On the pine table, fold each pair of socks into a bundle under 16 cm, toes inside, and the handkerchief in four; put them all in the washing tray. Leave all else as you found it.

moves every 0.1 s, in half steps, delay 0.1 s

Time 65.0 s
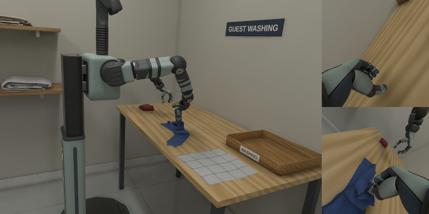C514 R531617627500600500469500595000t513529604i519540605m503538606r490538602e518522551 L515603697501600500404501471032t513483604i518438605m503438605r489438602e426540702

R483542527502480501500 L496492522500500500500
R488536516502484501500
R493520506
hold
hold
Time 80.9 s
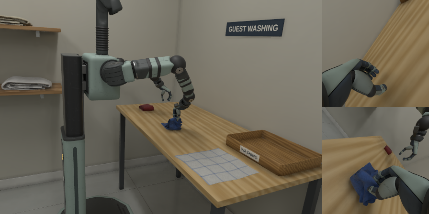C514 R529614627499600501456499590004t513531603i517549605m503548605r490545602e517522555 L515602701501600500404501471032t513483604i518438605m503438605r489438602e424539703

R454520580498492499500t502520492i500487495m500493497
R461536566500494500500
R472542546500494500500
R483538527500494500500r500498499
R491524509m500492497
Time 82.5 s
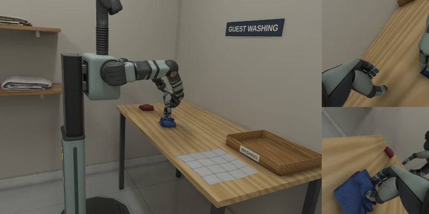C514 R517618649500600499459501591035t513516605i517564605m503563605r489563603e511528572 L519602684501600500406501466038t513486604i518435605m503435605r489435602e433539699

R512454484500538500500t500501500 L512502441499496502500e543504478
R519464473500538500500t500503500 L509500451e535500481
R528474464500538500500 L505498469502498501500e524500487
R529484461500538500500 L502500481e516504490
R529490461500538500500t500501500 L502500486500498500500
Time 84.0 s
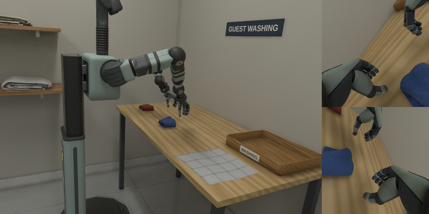C514 R539605623500600500560501580039t513514605i518565606m504565605r490565602e516511549 L524603664500600500408500462038t513486604i518435605m503435605r489435602e447540691

R529494461500538500500 L502500486
R529494461498536499500 L502500486
R524496467498530499500 L500500487500498500500
R520496476501522498500 L500498491
R510496487501512498500 L499498493
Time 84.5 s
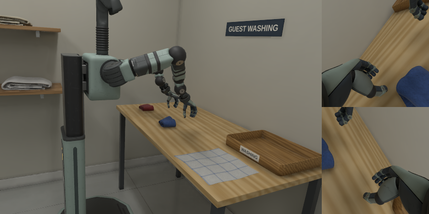C514 R548604613499600499583501556039t513514605i518565606m504565605r490565602e516511546 L524603661500600500408500461038t513486604i518435605m503435605r489435602e449540689

hold
hold
hold
hold
hold
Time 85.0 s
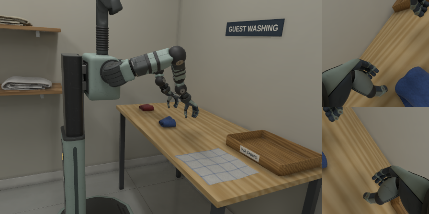C514 R549603612500600500586500552039t513514605i518565606m504565605r490565602e516511546 L525603660500600500408500461038t513486604i518435605m503435605r489435602e450540689

L497498501
hold
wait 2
B500499500
B499494500
B498486500
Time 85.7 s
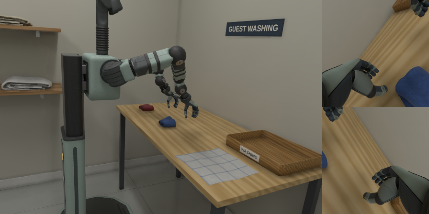C514 R549603612500600500586500552039t513514605i518565606m504565605r490565602e516511546 L525603660500600500408500461038t513486604i518435605m503435605r489435602e450540689

L498498495 B497478500
B495470499
B494462499
B493455499
B493450500
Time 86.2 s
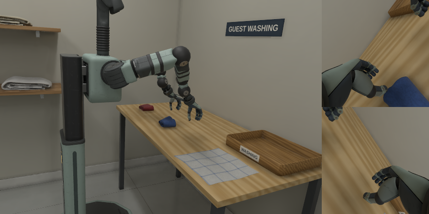C514 R554603597500600500586500552039t513514605i518565606m504565605r490565602e520511532 L529603645500600500408500461038t513486604i518435605m503435605r489435602e454540676

R499500497 B492445500
B491440499
B490436499
B489433499
B489431499
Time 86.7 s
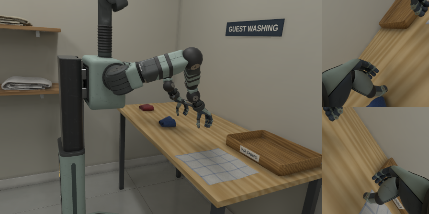C514 R563604566500600500586500551039t513514605i518565606m504565605r490565602e528511503 L538603614500600500408500461038t513486604i518435605m503435605r489435602e462540646

B489431499
B490431499
B490432499
B490435499
B490438499
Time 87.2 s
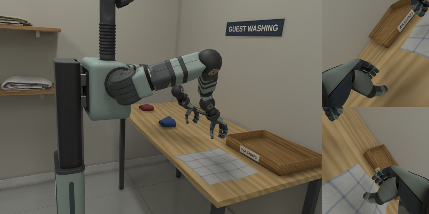C514 R573604528500600500586500551039t513514605i518565606m504565605r490565602e539511466 L549603577500600500408500461038t513486604i518435605m503435605r489435602e473540610

B491442499
B492446500
B493452500
B494458499
B495466499
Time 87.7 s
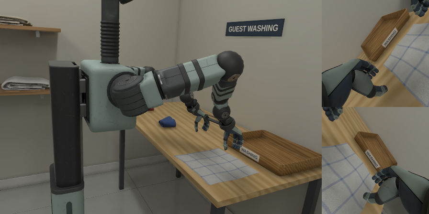C514 R582604499500600500586500551039t513514605i518565606m504565605r490565602e547511436 L557603548500600500408500462038t513486604i518435605m503435605r489435602e482540580

B496474500
B497481500
B498489500
hold
R497498501
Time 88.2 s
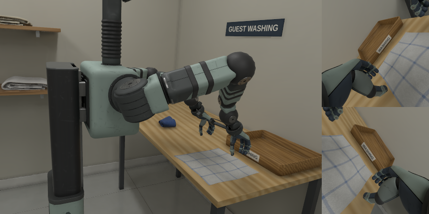C514 R584604488500600500586500551039t513514605i518565606m504565605r490565602e550511423 L560603537500600500408500462038t513486604i518435605m503435605r489435602e485540567

hold
hold
hold
hold
hold
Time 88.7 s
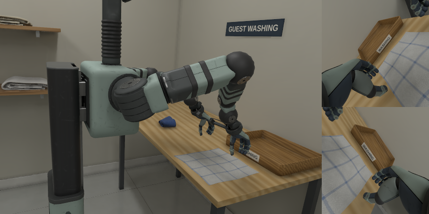C514 R584604489500600500586500551039t513514605i518565606m504565605r490565602e550511423 L560603538500600500408500462038t513486604i518435605m503435605r489435602e485540567

hold
R497520501 L498520504
R497544501500502500500 L499544506500502500500
R499566502500504500500 L502566510500504500500
R500574504500504500500 L504576511500504500500
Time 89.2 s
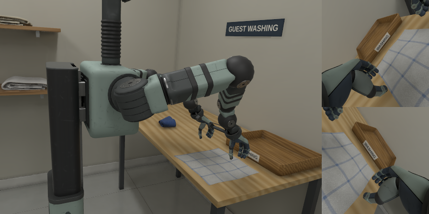C514 R584610489500600500587500550039t513514605i518565606m504565605r490565602e551514425 L560610538500600500407500463038t513486604i518435605m503435605r489435602e485542567

R498566504 L502566510
R497546501500502500500 L499546506500502500500e494532499
R496522498 L499522502e496522498
Le501506498
hold
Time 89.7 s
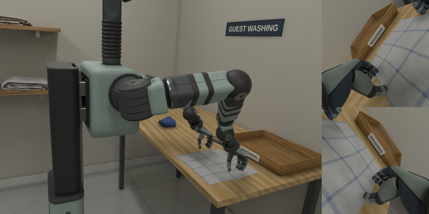C514 R584623490499600499588501548039t513514605i518565606m504565605r490565602e553524430 L561623541499600500407499464038t513486604i518435605m503435605r489435602e483550567

hold
hold
hold
R500498500
hold
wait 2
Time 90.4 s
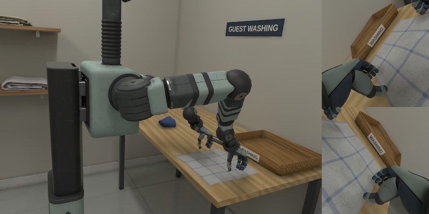C514 R585623490500600500588501548039t513514605i518565606m504565605r490565602e553524430 L561623541499600500407499464038t513486604i518435605m503435605r489435602e484549567

R502508501 L498508499
R508526506 L502528501
R509536509 L502538501
R504534506 L500536500501500498500
R500526500 L498526499
